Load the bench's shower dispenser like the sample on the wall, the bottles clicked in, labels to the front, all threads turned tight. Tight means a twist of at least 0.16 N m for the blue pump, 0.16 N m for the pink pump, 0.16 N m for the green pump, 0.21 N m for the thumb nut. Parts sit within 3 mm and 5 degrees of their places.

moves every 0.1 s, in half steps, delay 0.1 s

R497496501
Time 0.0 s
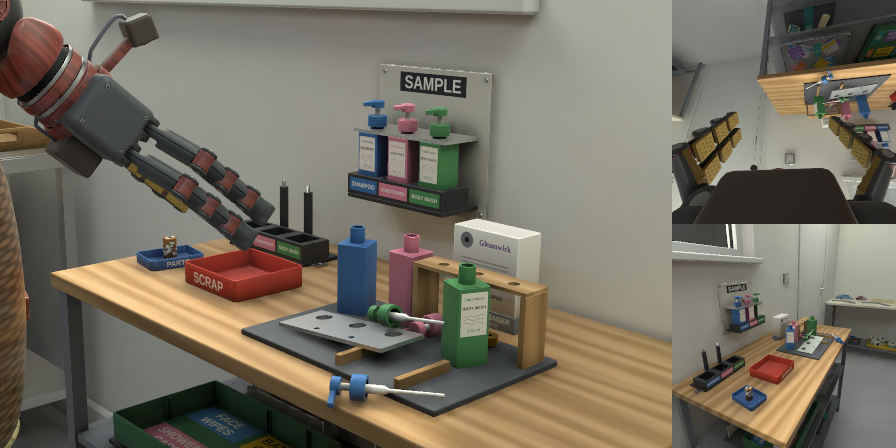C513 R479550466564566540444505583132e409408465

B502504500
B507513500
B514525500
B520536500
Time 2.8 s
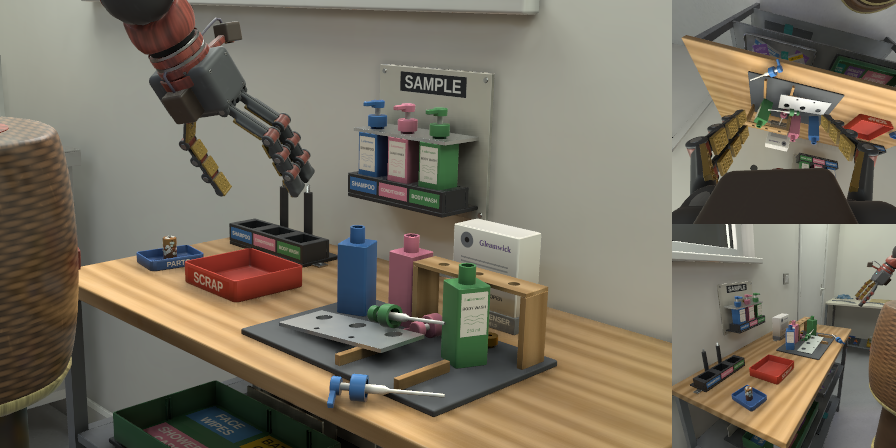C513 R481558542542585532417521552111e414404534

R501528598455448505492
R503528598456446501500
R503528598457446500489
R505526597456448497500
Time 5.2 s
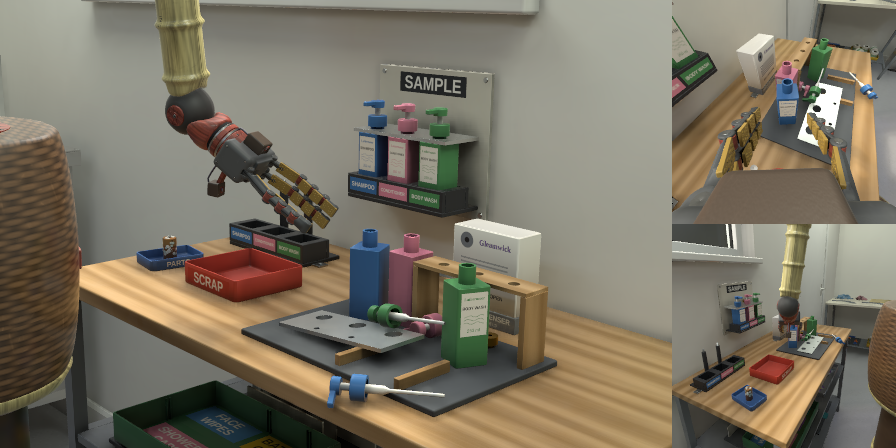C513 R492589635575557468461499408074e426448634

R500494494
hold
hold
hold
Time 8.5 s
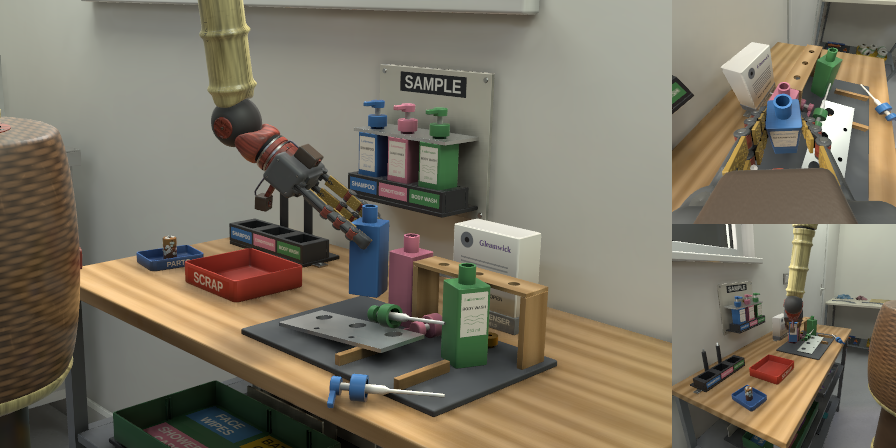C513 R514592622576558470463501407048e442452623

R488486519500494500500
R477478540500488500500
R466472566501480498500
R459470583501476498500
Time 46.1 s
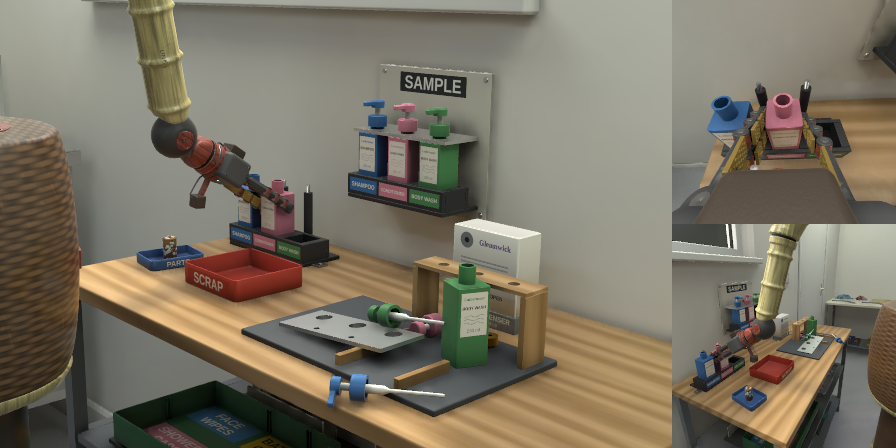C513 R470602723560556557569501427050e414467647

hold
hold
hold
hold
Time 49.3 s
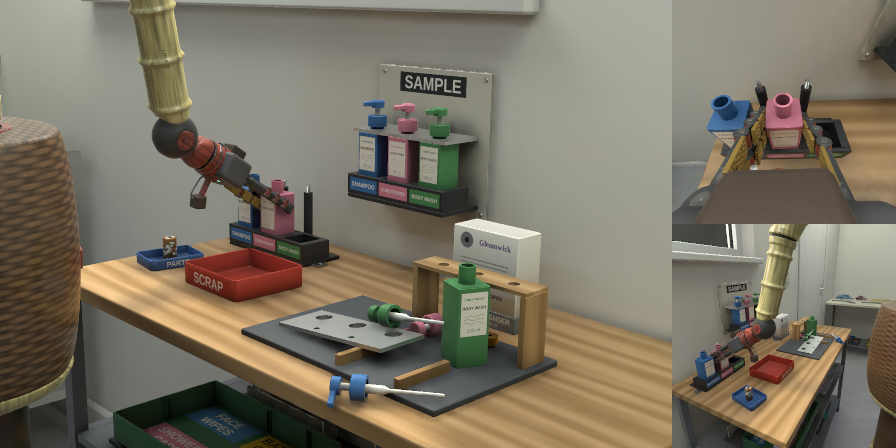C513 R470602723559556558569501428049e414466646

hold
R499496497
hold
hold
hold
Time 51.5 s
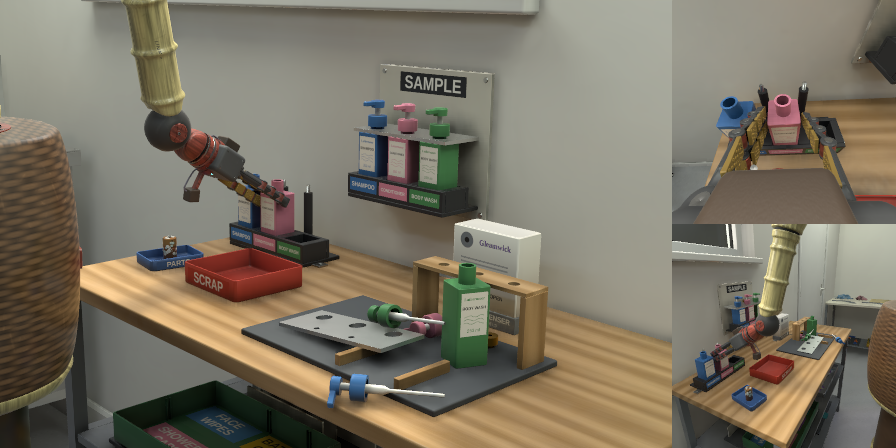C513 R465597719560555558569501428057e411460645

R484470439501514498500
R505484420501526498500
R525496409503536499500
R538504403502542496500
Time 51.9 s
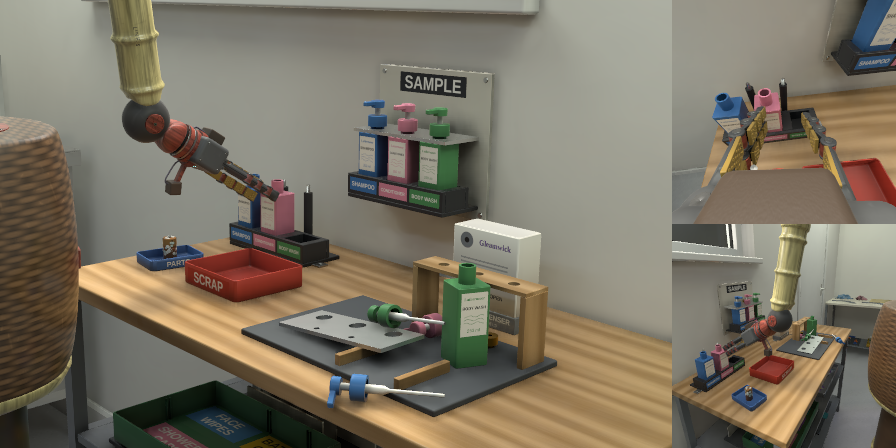C513 R464593706568554550559501419057e408455643

R546508400502544496500
R546508400502544496500
R544508399500546494500
R545508397500546494500
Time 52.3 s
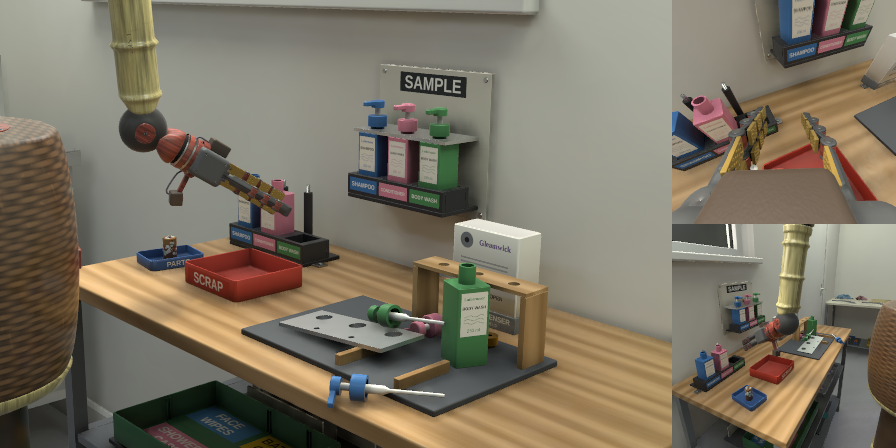C513 R474595685581552527531502405057e409457643

R545510397500546496500
R546508400500546496500
R546508400500546494500
R544510399500546496500
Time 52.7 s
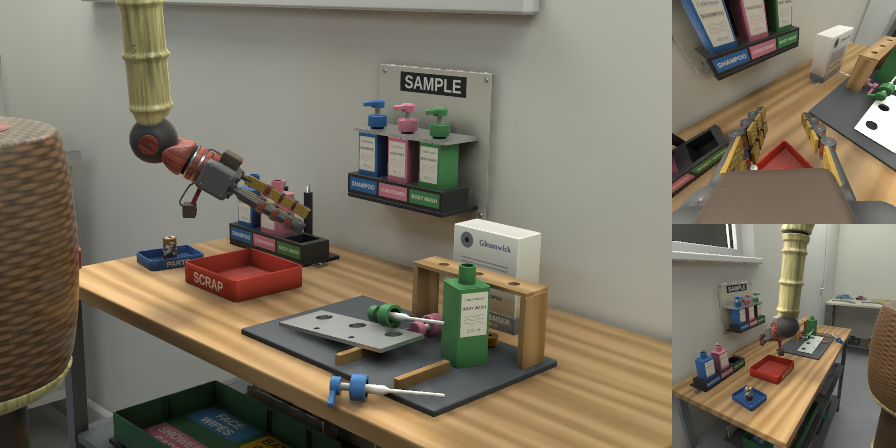C513 R484598664587549499498502400057e414461643

R542510398500544496500
R542508398498544495500
R542508398498546495500
R541508400498546495500
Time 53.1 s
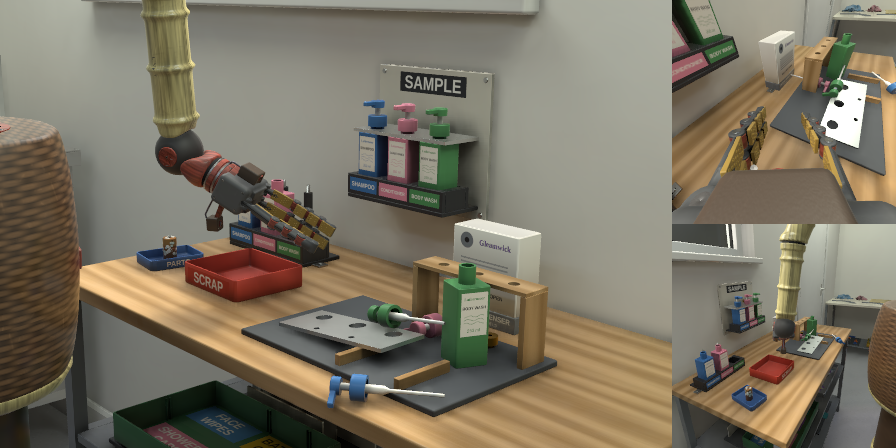C513 R495601640582546467462502408057e426468640

R541510400499544497500
R542508403499544497500
R542508405497542497500
R537512411497536497500
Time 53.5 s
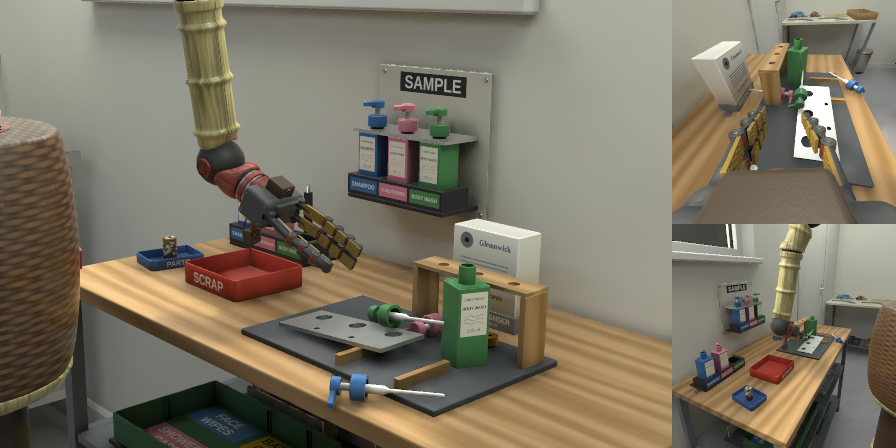C513 R505603619568544441434501425057e438473634

R532512433499522497500
R525512456499510497500
R514504477
R503498493500500500500
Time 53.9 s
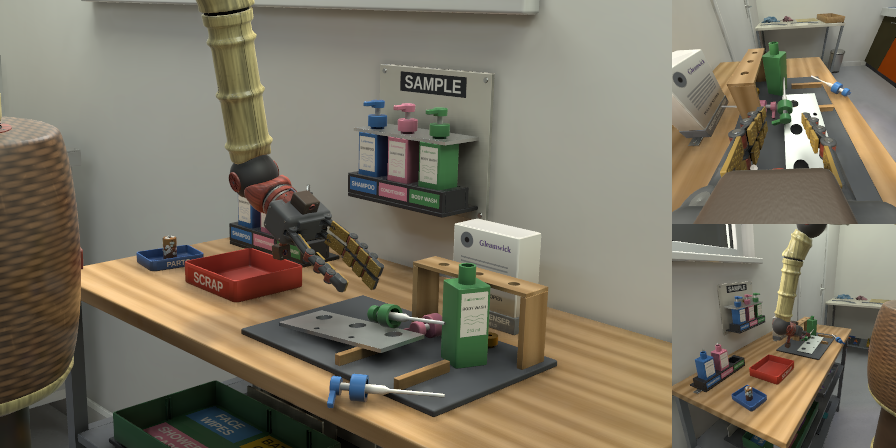C513 R510606608562542434426502432057e445478630

hold
R499498497
hold
hold
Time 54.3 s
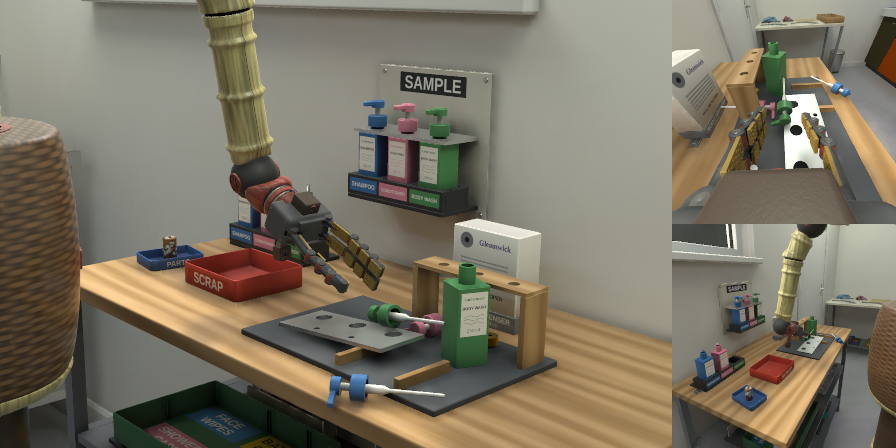C513 R510606609562543434426502432057e445477630

hold
R501498498
hold
hold
hold
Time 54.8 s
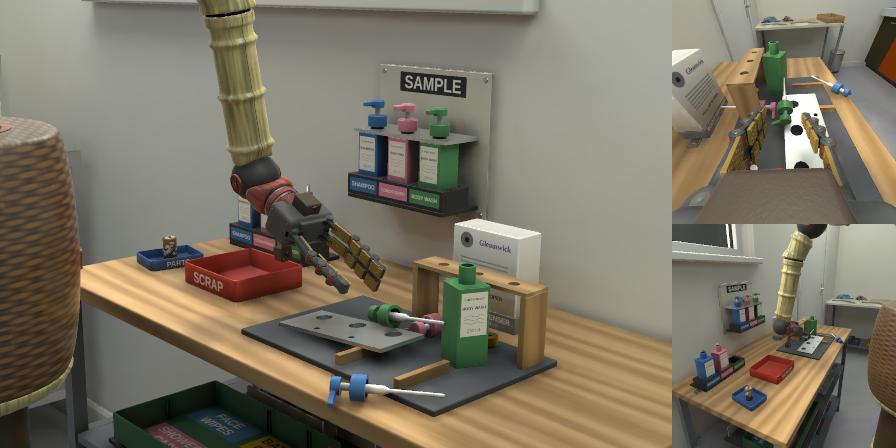C513 R511606609562543434426502432057e446478630

R510506480
R523514464501500503500
R532522453
R534524454502500501493
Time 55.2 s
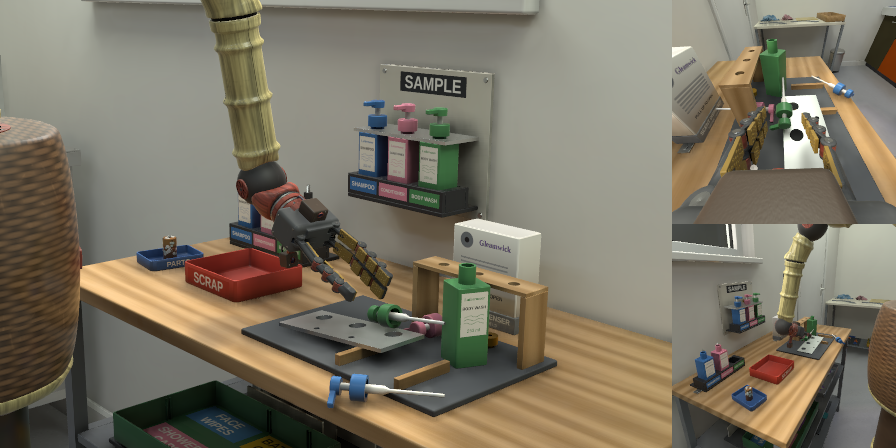C513 R514609604561543434426501432057e448479627

R526520463
R519510475500500500488
R511504485
R505502489
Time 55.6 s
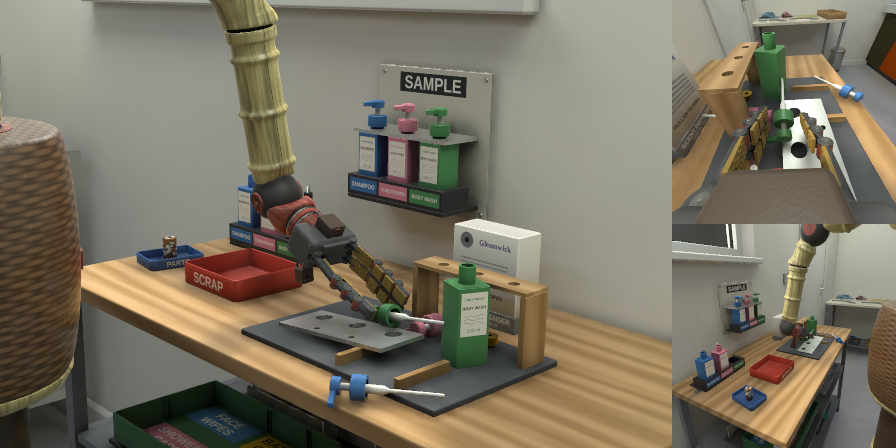C513 R520613597561544434426501433048e454483622

hold
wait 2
R501498498500500500481
hold
R499496497
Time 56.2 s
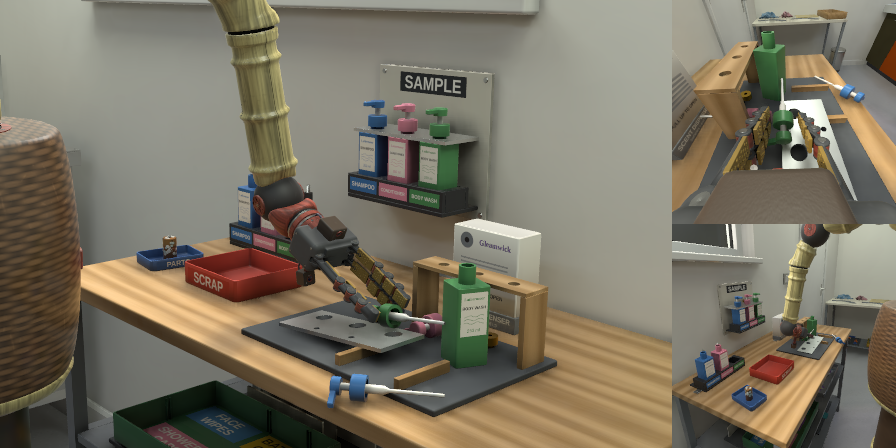C513 R521614596561544434426501433045e455484621

hold
hold
hold
hold
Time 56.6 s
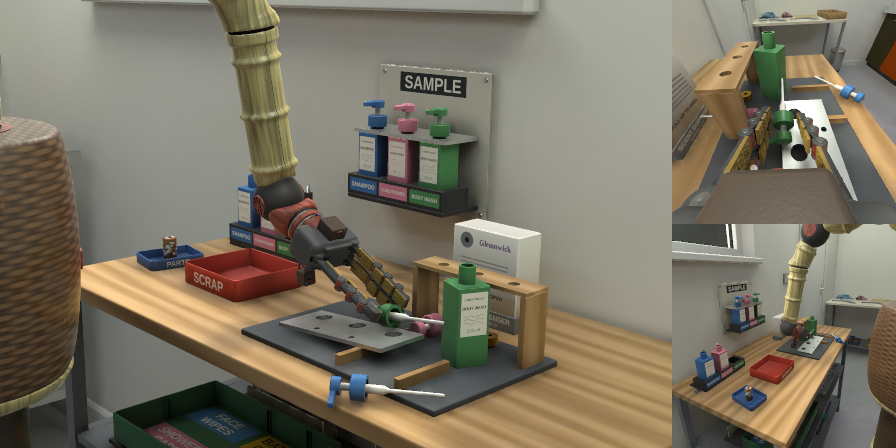C513 R521614596561544434426501433035e455484621

hold
hold
R499498497501500498492
hold
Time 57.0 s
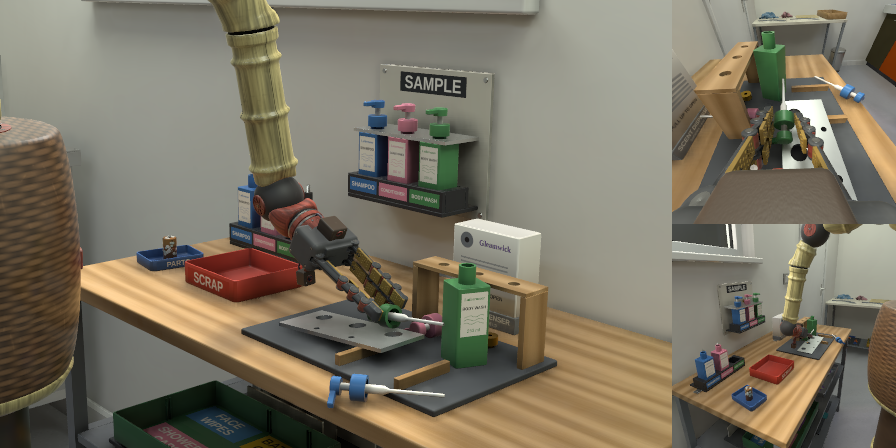C513 R521614596561544434426501433033e455484622

hold
R499486497
R499466497
R501452498
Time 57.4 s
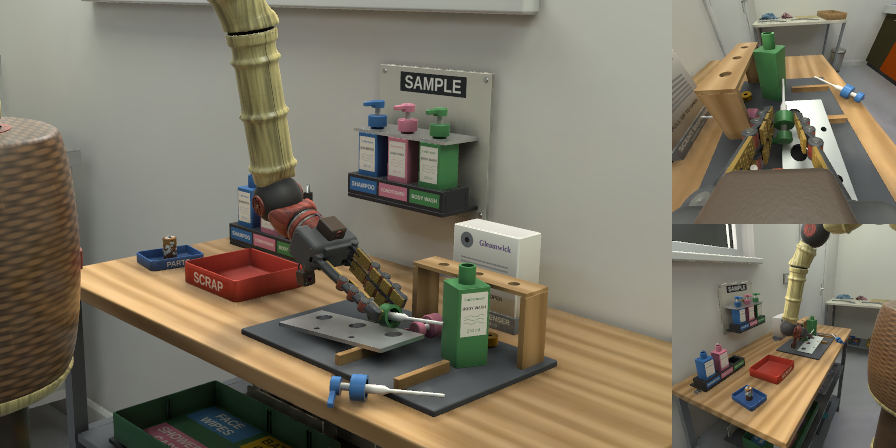C513 R521612597561543434426501433033e454481621

R499452497
R499464497
R499482497
hold
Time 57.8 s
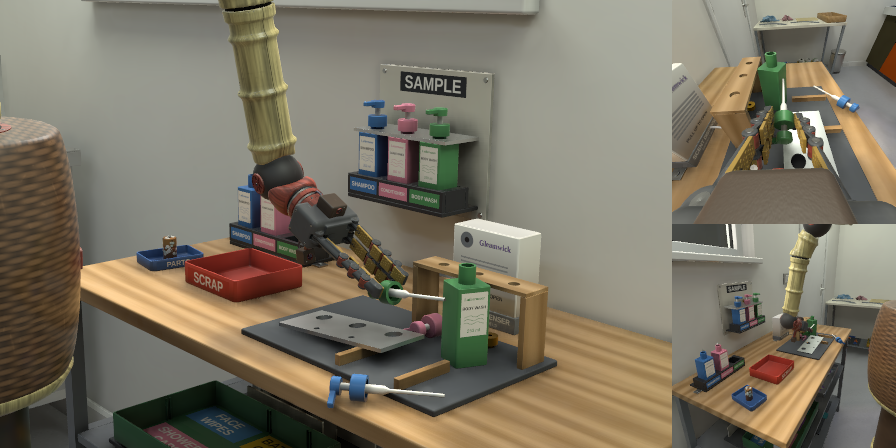C513 R521604597561544434426502433033e453475620

hold
hold
R502472496502500501500
R504446495509500499500
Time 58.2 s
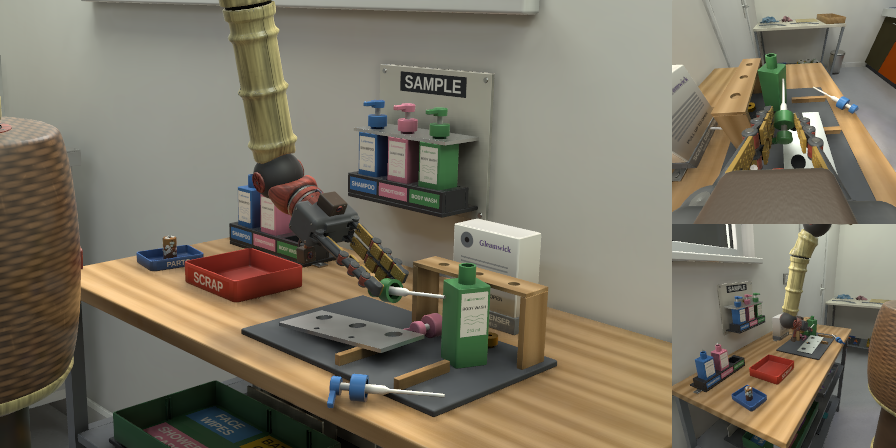C513 R521604597561543434426501433033e453475621

R512424492523504497500
R519414484536508496500
R530410480551512493500
R538412477562514491500
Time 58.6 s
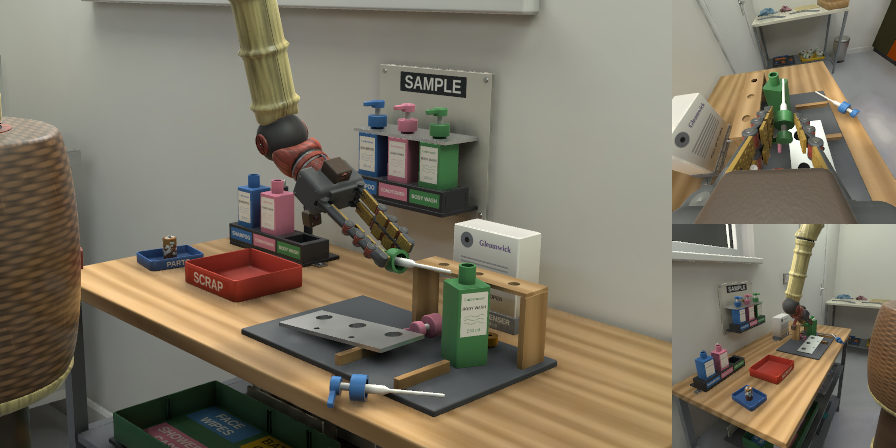C513 R523589595561552440425513435033e451456613

R542422476568516491500
R544432477570516494500
R545440475571518497500
R547442476570520499500
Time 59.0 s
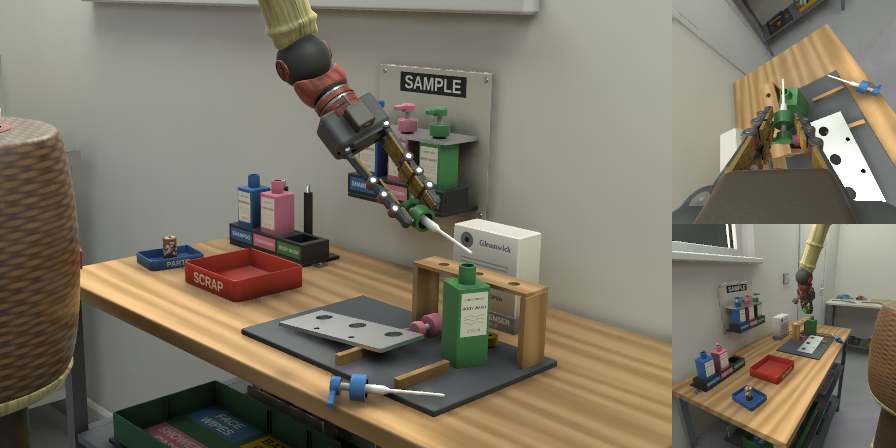C513 R532573591559573465421545459033e446431591

R550446473570522503500
R550452473567520506500
R539466479549514507500
R525480487532508507500
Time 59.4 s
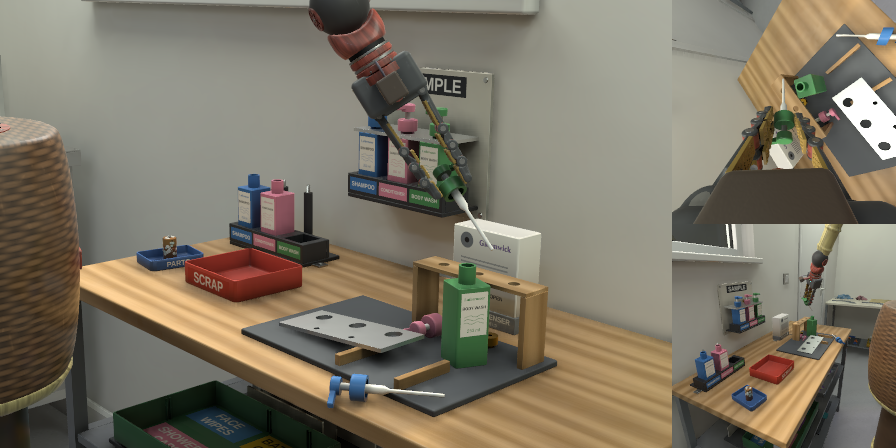C513 R543561585554584497416554498033e444420571

R520486493524506504500
R518484492523506503500
R513486488520506504500
R513486488522506505500
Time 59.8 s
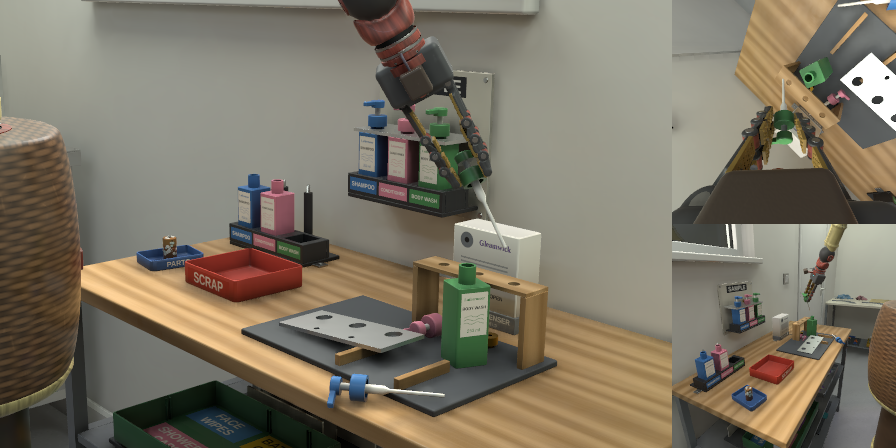C513 R548558583551585513414549514033e449416565

R522486488528506511500
R526486485534506518500
R529490482535508521500
R539496479538508524500
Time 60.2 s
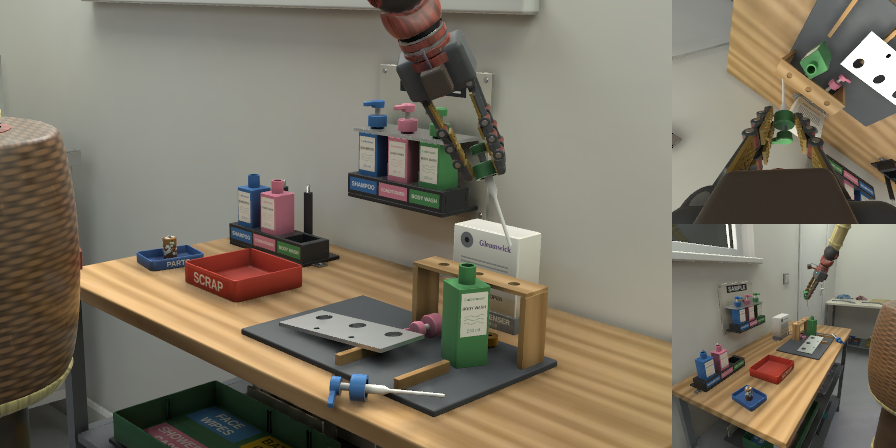C513 R553555580544586528411537527033e454417557

R547512476542504535500
R542526476536502532500
R527536481522502520500
R512526492510502508500
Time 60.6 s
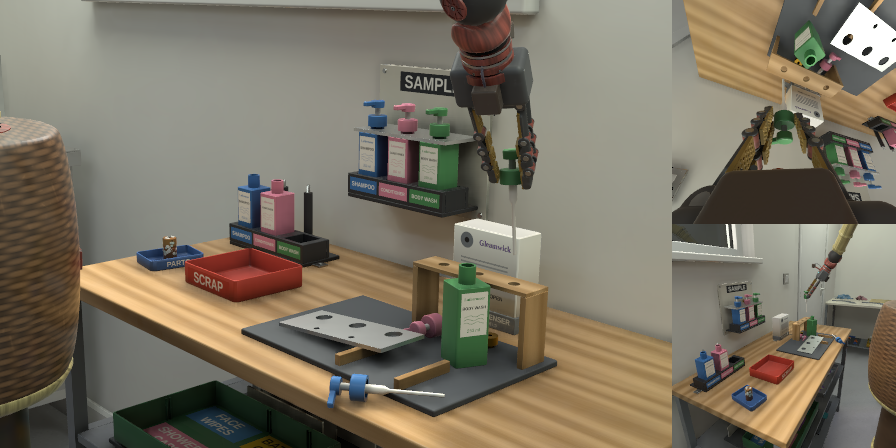C513 R563558574525583550407506536033e466432546

R500506500
hold
hold
hold
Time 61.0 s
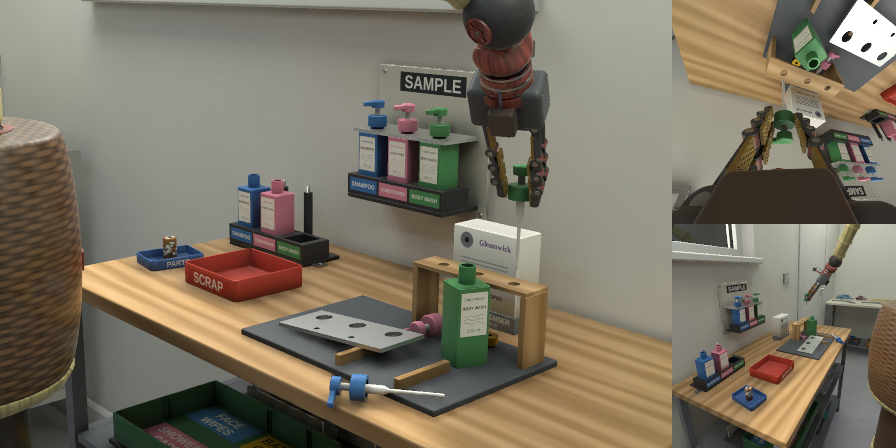C513 R564562573522582553407501537033e469437544

hold
hold
R498498504
R496496505
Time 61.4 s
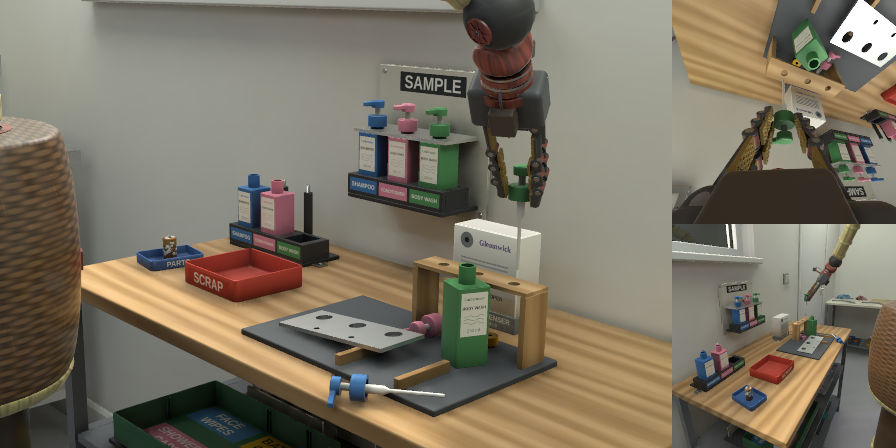C513 R565562573522582553407501537033e469438544

hold
hold
hold
R494518500499498502500
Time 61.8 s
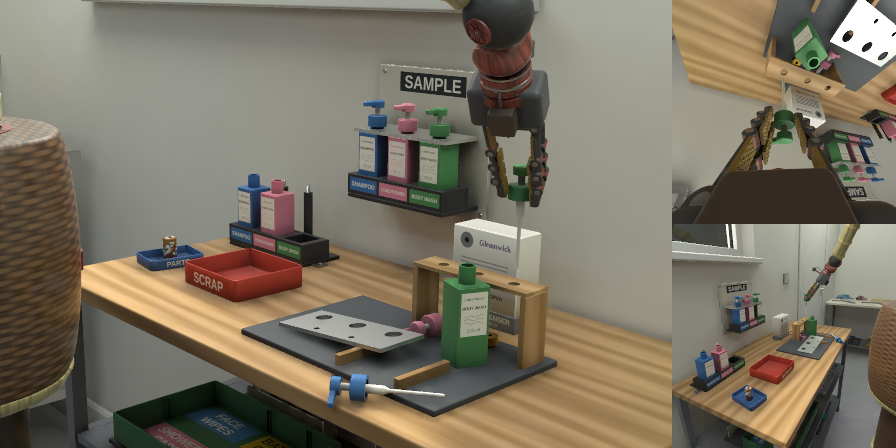C513 R565562573522582553407501537033e469437544

R492540499
R493562501499500502500
R497568501
R496564500
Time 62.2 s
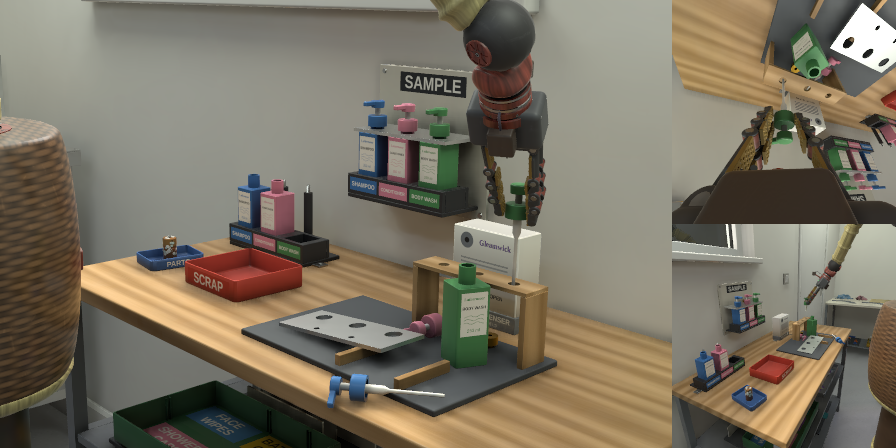C513 R564573573520583553407499536033e474446544

R496552500
R494542500
R496536500
R497534501
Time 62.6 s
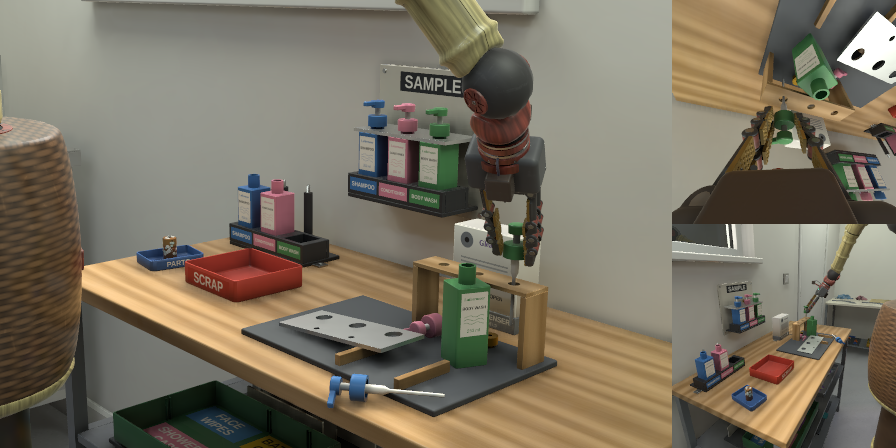C513 R564584573520583553407500536033e477451544

R497530501
R495518502
hold
R496494500
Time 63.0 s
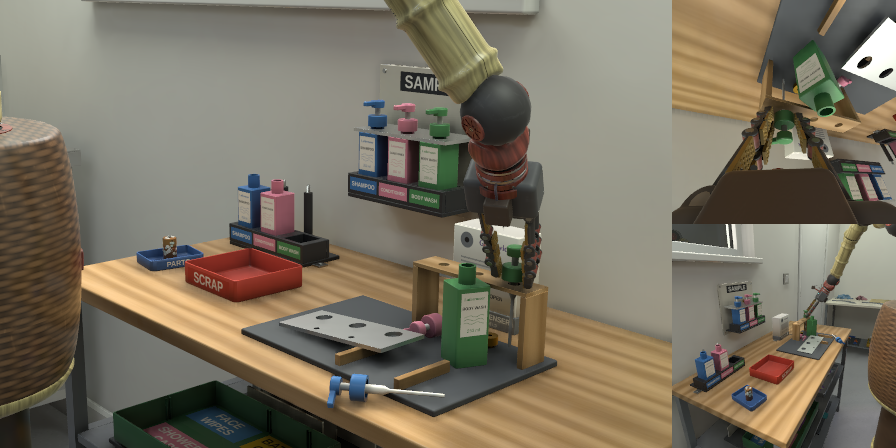C513 R564591573520583553407500536033e479456544

hold
hold
hold
R495496502
R495494502
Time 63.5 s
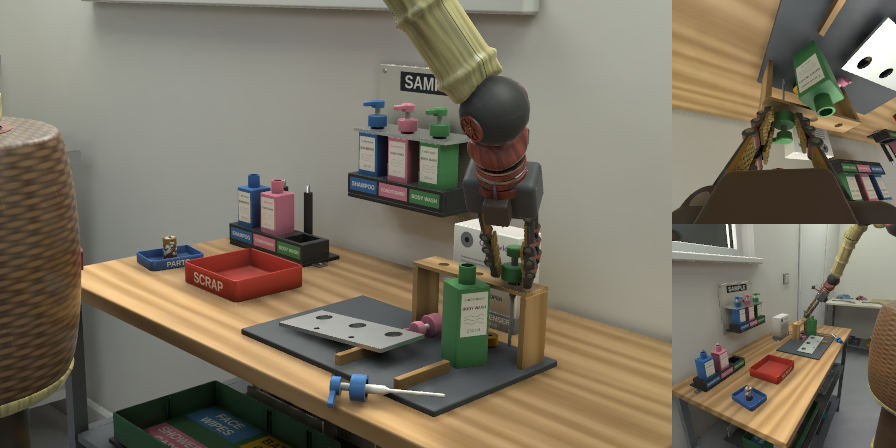C513 R564591573520583552407500536033e479456544

R495494502
hold
hold
R496496500500500500512
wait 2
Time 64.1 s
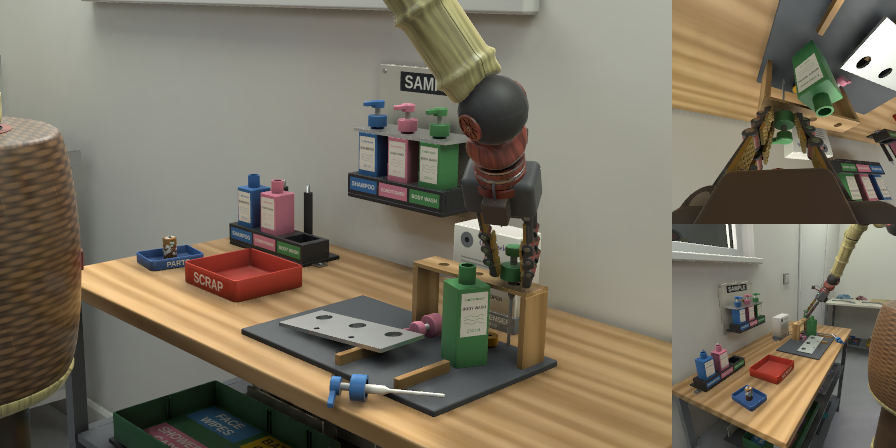C513 R564590573520583552407500536033e478456544

hold
hold
hold
hold
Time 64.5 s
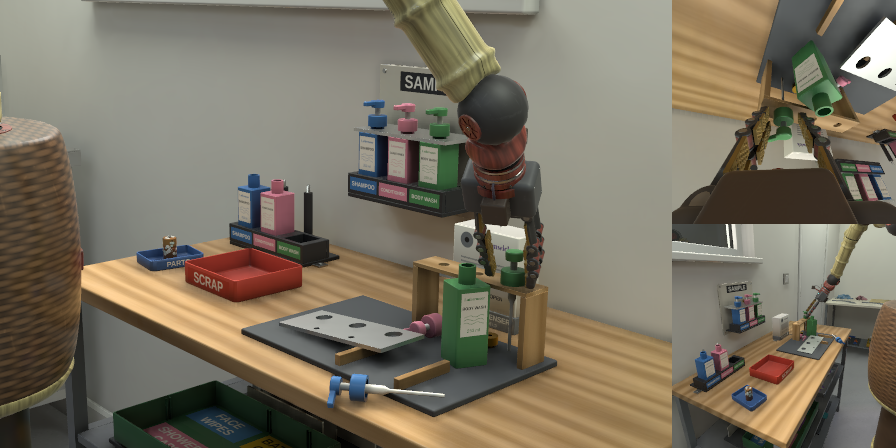C513 R563590573520583552407500536045e478456544

hold
hold
R492476488
R486458477500496500500
R481448479493478501500
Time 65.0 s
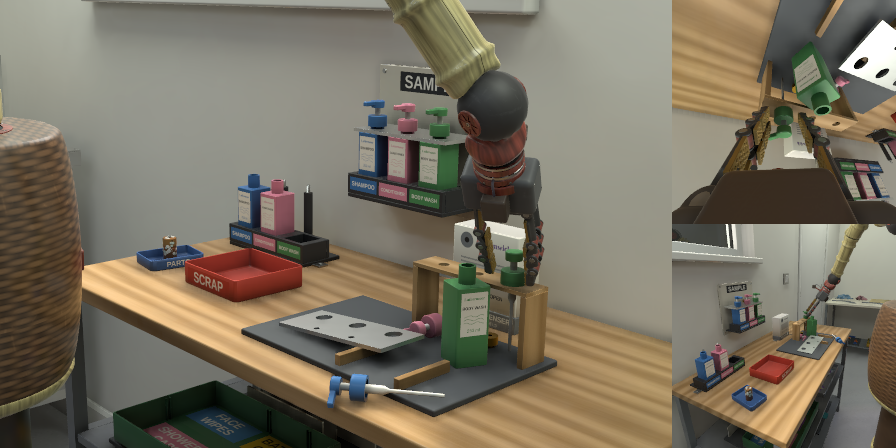C513 R563586571520583553406500535045e477452542

R472454489483458504500
R475462498477444503500
R475472507473434502500
R476476512472430499500
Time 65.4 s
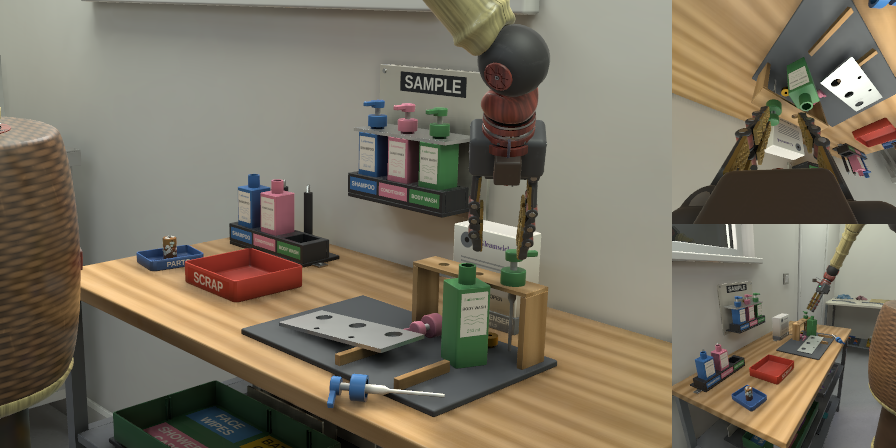C513 R558579569503589545400501504045e476449544

R476476510474432496500
R475474509473432491500
R475474507474430489500
R476474510476430486500
